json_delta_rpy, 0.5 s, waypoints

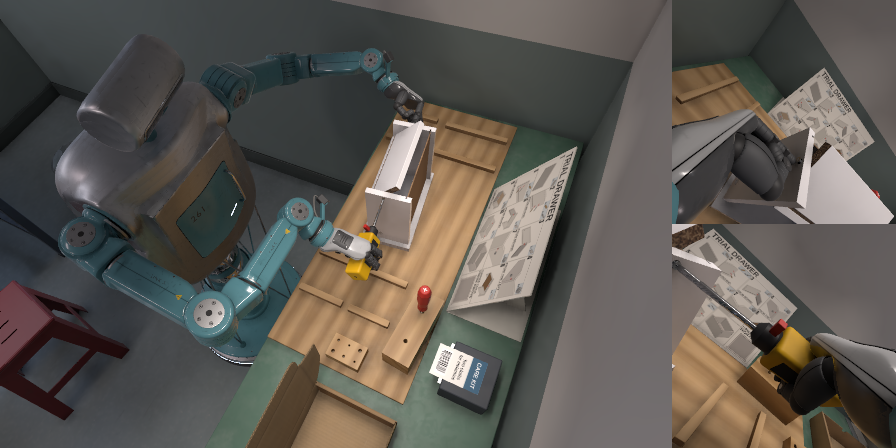R 550 44 182, 34 3 -94, 94 -1 34, 0, tips 18 54 99, 24 49 111, 5 41 99. L 484 462 219, 43 -89 -15, -76 -44 48, 0, tips 21 -44 80, 17 -47 124, 6 -44 75. Base. Camera 795 -371 1172, -32 42 -85, 88 46 -11

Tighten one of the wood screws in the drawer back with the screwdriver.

{"right": {"position": {"x": -1.0, "y": 0.5, "z": 1.9}, "rotation": {"roll": -0.6, "pitch": 0.1, "yaw": 0.0}, "thumb": {"thumb_x": 6.6, "thumb_y": 23.3, "thumb_z": -20.3}, "index": {"index_x": -7.5, "index_y": -12.3, "index_z": -9.6}, "middle": {"middle_x": 0.6, "middle_y": -10.9, "middle_z": -14.2}}, "left": {"position": {"x": -0.2, "y": -0.2, "z": 0.2}, "rotation": {"roll": -0.1, "pitch": 0.0, "yaw": -0.4}, "thumb": {"thumb_x": 0.1, "thumb_y": -0.3, "thumb_z": 0.1}, "index": {"index_x": -1.0, "index_y": -2.1, "index_z": 1.1}, "middle": {"middle_x": 0.0, "middle_y": 0.2, "middle_z": 0.1}}, "base": {"forward": 0.1, "left": 0.0, "turn_left": 0.0}}
